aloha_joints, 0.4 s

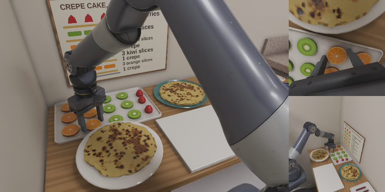R joints -8 53 69 0 58 -5, 597 72 18, 0 0 -100, -22 98 0, 61. Torso joints 507. Base. Camera 107 256 437, 64 -55 -53, -65 -76 -1
[-0.132, 0.924, 1.206, 0.003, 1.013, -0.086, 0.56, 0.507, 0.000, 0.000, 0.000]

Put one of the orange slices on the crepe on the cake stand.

[-0.131, 0.924, 1.207, 0.002, 1.015, -0.087, 0.50, 0.507, 0.000, 0.000, 0.000]
